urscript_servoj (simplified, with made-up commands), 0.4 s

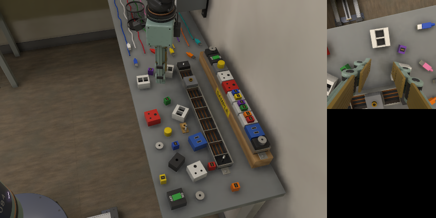R joints -23 37 106 -1 37 43, 725 287 63, 1 0 -100, 34 94 0, 53. Torso joints 28. Base. Camera 532 -459 817, 16 60 -78, 97 -25 1
servoj([-0.3943, 0.6507, 1.8434, -0.0099, 0.6386, 0.7476])
rq_move(178)
set_torso([0.028])
set_base([0.000, 0.000, 0.0000])

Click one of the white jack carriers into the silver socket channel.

servoj([-0.3974, 0.6631, 1.8160, -0.0008, 0.6603, 0.7464])
set_base([0.000, 0.000, 0.0002])
